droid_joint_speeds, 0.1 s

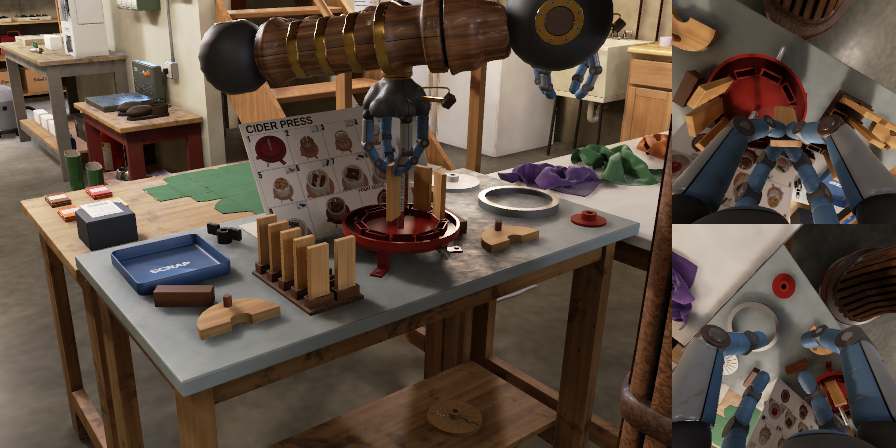R joints 85 105 -88 128 103 -82 -47, 497 -419 327, 0 0 -100, 0 100 0, 70, tips 0 -45 179, 44 0 179, 0 44 179, -44 0 179. L joints 37 82 -90 121 83 -94 60, 551 64 220, 1 0 -100, -91 40 -1, 12, tips 0 17 176, 14 4 175, -3 -15 176, -16 -3 176. Torso joints 404. Camera -432 1005 605, 73 -58 -35, -63 -78 -1

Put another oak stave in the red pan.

[0.00, 0.01, 0.01, 0.00, 0.01, -0.01, 0.00, 0.64, 0.000, 0.000, 0.000, 0.000, 0.000, 0.000, 0.000, 0.000, 0.000, 0.000, 0.000, 0.000, -0.56, -0.03, 0.04, -0.08, -0.01, -0.04, 1.00, 1.00, 0.000, 0.000, 0.000, 0.000, 0.000, 0.000, 0.000, 0.000, 0.000, 0.000, 0.000, 0.000, -0.005]
